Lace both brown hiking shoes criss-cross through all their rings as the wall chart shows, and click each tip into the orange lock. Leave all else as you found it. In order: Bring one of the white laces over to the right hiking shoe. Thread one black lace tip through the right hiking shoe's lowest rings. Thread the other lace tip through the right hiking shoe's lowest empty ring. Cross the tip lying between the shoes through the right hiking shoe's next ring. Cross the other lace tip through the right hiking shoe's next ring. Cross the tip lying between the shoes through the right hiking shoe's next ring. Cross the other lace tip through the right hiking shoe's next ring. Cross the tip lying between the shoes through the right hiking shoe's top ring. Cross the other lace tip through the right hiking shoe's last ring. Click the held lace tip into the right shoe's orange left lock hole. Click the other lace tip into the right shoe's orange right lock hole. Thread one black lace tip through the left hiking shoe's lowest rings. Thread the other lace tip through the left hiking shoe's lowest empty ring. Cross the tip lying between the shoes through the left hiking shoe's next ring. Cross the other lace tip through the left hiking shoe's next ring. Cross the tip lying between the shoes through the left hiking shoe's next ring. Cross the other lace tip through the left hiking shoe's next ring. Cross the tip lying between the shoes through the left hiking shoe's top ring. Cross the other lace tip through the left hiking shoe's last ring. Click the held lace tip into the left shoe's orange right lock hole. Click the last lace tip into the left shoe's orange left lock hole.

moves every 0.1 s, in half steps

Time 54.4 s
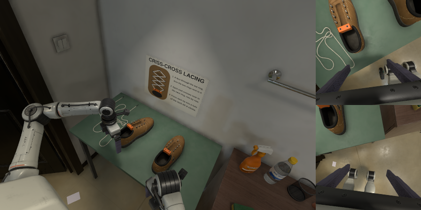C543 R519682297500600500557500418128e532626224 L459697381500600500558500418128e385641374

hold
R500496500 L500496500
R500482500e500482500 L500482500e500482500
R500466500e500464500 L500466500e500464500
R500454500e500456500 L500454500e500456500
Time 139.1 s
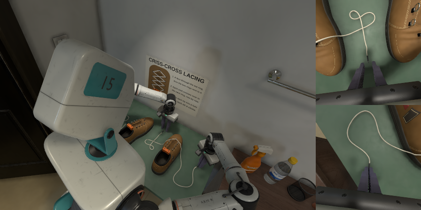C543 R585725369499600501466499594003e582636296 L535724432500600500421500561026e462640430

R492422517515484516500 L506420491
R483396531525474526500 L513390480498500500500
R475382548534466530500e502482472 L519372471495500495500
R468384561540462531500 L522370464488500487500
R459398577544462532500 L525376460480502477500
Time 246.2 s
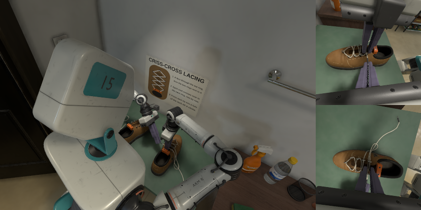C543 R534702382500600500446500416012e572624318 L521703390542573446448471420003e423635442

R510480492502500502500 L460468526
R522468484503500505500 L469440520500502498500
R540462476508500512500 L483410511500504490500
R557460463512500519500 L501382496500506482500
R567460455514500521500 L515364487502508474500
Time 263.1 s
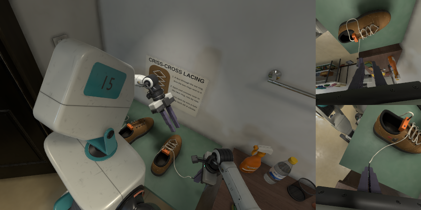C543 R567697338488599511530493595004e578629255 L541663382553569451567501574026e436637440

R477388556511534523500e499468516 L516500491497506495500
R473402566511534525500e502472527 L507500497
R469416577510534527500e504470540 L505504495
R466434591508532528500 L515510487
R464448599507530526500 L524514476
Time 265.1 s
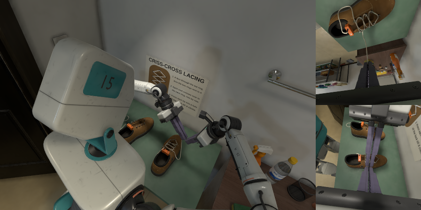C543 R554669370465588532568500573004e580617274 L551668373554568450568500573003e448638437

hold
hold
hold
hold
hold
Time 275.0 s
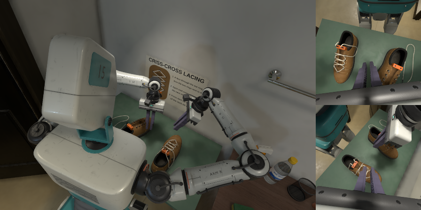C543 R540668390458591505512500599014e591621316 L506686400496597474402500518011e434616417

hold
R500500500
hold
L500500500
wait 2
R489510514500508500500 L484502515502502498514
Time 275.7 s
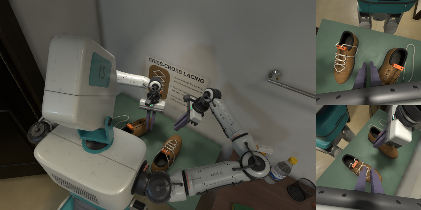C543 R541668390458591506513500599014e591621315 L507686400496597475402500518011e435616417

R475522531498516502500 L466506534505506497500
R453540557495530503500 L440512560507512495500
R436556578495542505500 L417516582509516496500
R425564590494548507500 L401518597511518494500
R425566592496550507500 L399522599513518495500
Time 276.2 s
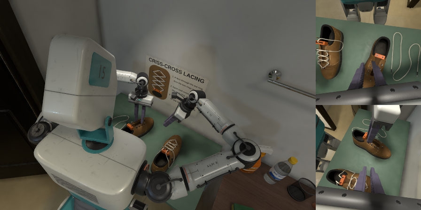C543 R527680407458590514542505590014e587621329 L489689418498598483405503530025e416616423

R433558584496546507500 L409536591515518495500
R444548568498538510500e471496557 L422556577515520497500
R464530543501524506500e480496535 L440588559513520497500
R485512521502512502500 L458612542513518497500e467544509
L472610527513514499500e486536507
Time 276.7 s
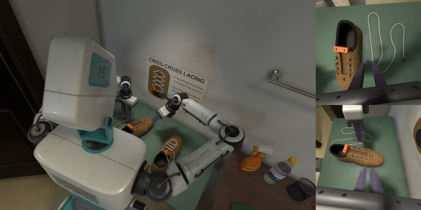C543 R514691421459588524565510575014e581621342 L470706436500600494411502545025e397625426

L482592517508510500500e492536507
R500500500 L492560508504504499500e501526504
L497530503e502516502
L500510500502500500500e504504501
hold
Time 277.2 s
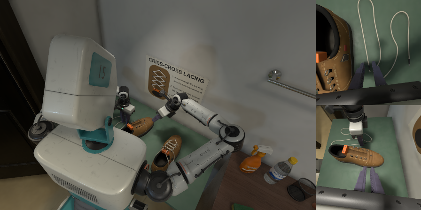C543 R514691422459588525566510574014e581621342 L467724439500600500414500551025e397631427

hold
L502508500
L502516502
L500518502500498500500
L500516502
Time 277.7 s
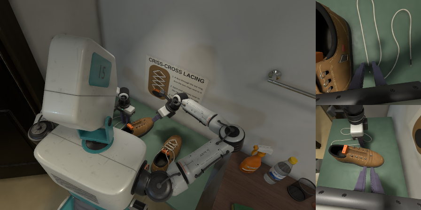C543 R514691422459588525566510574014e581621342 L467727440500600500414500550025e398632427

L500510500
L500504500
hold
L500502500500498500474
hold
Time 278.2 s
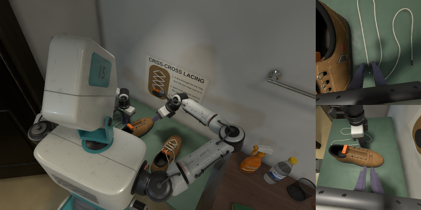C543 R514691422459588525566510574014e581621342 L467728440500600500413500549025e398633427

hold
hold
hold
hold
hold
hold
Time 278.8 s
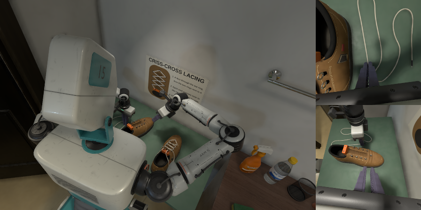C543 R514691422459588525566510574014e581621342 L467728440500600500413500549003e398633427

R495508503 L500488502500506500500
R490518508 L498470502500518500500
R484532515 L497446505500542500500
R482540518 L496428509498568500500
R484536515 L499422514498586500500
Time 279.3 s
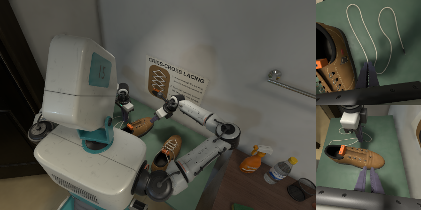C543 R511697425459588524566510574014e579623347 L466717441500600500433500574003e395629426

R490524510 L504424519500596500500
L515436524500600500500
R500502500 L530450529500602500500
L548472533500602500500e556496504
L563490528502598500500
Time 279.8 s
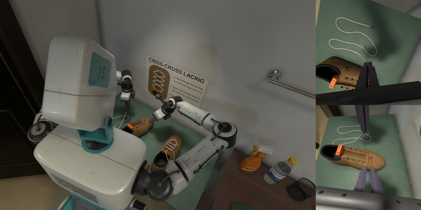C543 R510700426459588525566510574014e578624349 L473701448500600499521501598003e401626426

L568500507502582498500
L567508484501562496500
L557510472497536493500
L546510467495514493500
L530510474495502493500
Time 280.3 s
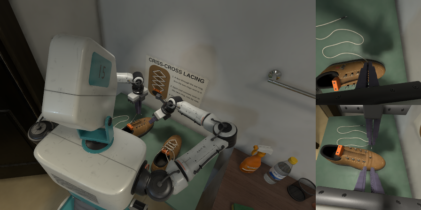C543 R510701426459588525566510574014e578624349 L489703444503600497564500577003e415629426

L520506484497500495500
L510502492
hold
hold
hold
hold
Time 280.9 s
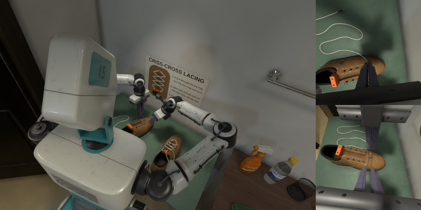C543 R510700426459588525566510574014e578624349 L492704442505600496564500577003e416630426

R500500500500500500496 L500506500498500498500
L500514498497500495500
R497502503 L501522496495500495500
R495504505 L503524497493500492500
R490506508 L507518495493500492500
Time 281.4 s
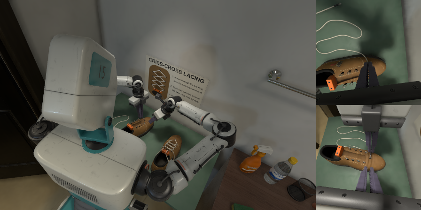C543 R509701427459588525566510574009e578624349 L492708441510599491564500577003e414633427

R487508513 L508510492495500495500
R484510515 L510504492497500495500
R484512515 L510500492495500495500
R484512515 L510498490495500495500
R485512513 L510498490497500495500
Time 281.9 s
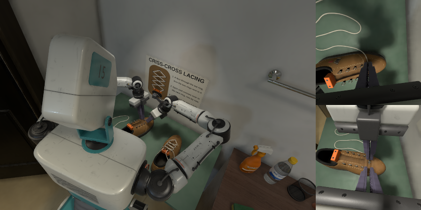C543 R505704431459588524566510574009e574626354 L495709439515598487564500577003e413635427

R485514511 L510498492
R487516512 L507500495498500498500
R490516510 L505500497
R492512508
R495506505
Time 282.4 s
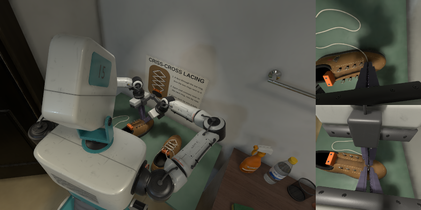C543 R502708433459588525566510574009e571628358 L496709438516598487564500577003e413636427

hold
hold
R500500500500500500491
hold
hold
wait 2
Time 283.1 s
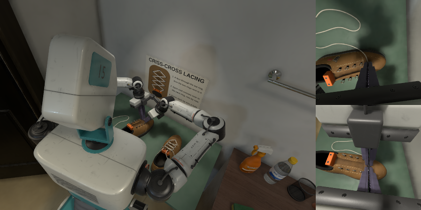C543 R502708433459588525566510574004e571628358 L496709438516598487564500577003e413636427

hold
L498500500500500500510
L500500500500500500505
R505500497
R510498492 L500500500
R518496483
R528496475
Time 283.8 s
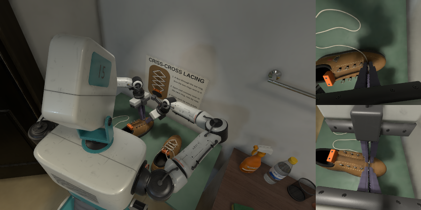C543 R505707431459588525566510574004e573627356 L496709438516598487564500577006e413636427

R533494472500498502500 L500496500
R533490472 L498486502
R522476474502496502500 L498472500500500500511
R504454480503494505500 L501460494502498502500
R495444487503492507500 L508452483501496504500
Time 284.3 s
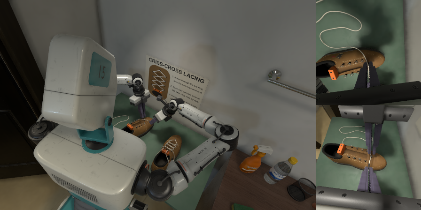C543 R510701425456586525564510576004e580626347 L496703437516598487564500577006e413633427

R492444490505492507500 L514450472503494505500
R491456494 L517452469505494505500
R495476497502498502500 L520452465503494505500
L519464471503494505500e523468489
R500500500 L515486477
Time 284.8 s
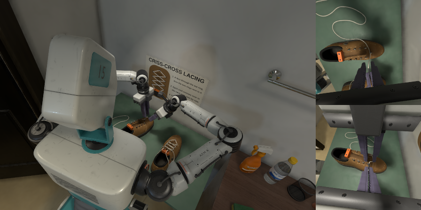C543 R508692423452584525560511579004e581624344 L501690429512599492559500581017e418624424

R500500500 L512504484
L508514492
L505514497
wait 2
L500500500500500500482
hold
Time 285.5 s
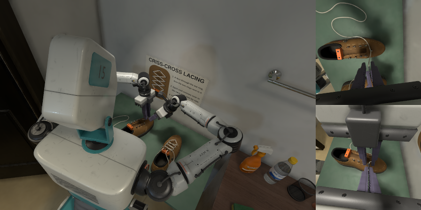C543 R508692423452584525560511579004e581624344 L503692427512599491559500581017e420624424

hold
hold
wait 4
R502500500500500500510
hold
hold
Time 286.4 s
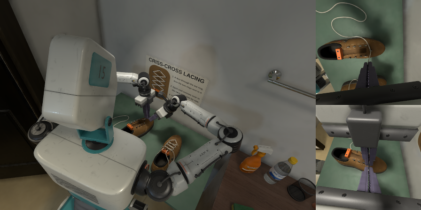C543 R508692423452584525560511579004e581624344 L503692427512599492559500581003e420624424

hold
hold
R498500500
R500500498 L497500503
R503500497 L490500508
R508500492 L479508514503498505500
